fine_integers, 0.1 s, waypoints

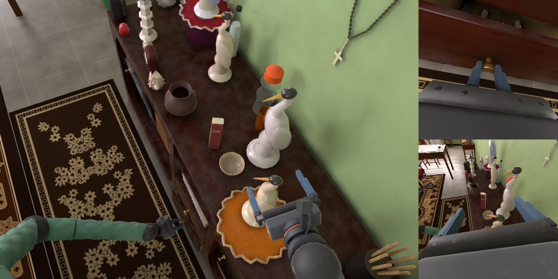R 524 -436 1233, 81 45 -37, 55 -80 24, 110. L 620 -155 168, 57 -57 -60, -71 -71 0, 28. Camera 201 -327 1937, 48 9 -87, 31 -95 7
52419,-43631,123281,-23091,-9349,-16766,11000,62021,-15480,16839,23389,-9674,11754,2774

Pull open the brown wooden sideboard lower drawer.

52362,-43617,123291,-23092,-9348,-16780,11000,58625,-11745,16732,23462,-9701,11661,49
